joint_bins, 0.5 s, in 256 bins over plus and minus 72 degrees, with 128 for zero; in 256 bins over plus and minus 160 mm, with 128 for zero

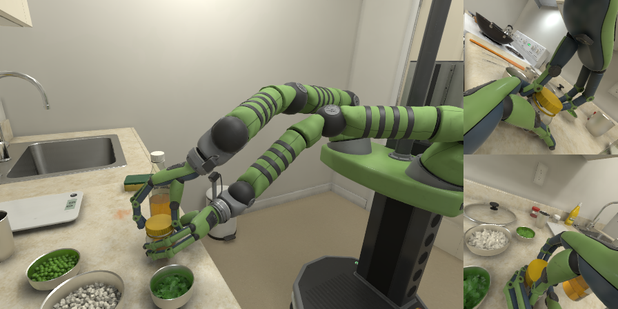R joints -15 83 30 32 -96 59 88, 911 38 67, 23 7 -97, 84 -52 16, 73, tips 14 -3 144, 23 85 144, 6 85 144. L joints -47 103 -68 64 94 -22 53, 926 14 21, 90 -30 -31, -35 -93 -12, 63, tips 16 -3 147, 24 -81 145, 7 -82 145. Torso joints 536. Camera 1000 531 408, -44 -83 -34, -89 46 2

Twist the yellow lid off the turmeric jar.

128 127 128 129 128 128 129 112 127 136 130 127 122 127 128 124 127 128 128 128 128 128 128 128 104 128 128 128 128 128 128 128 128 128 128
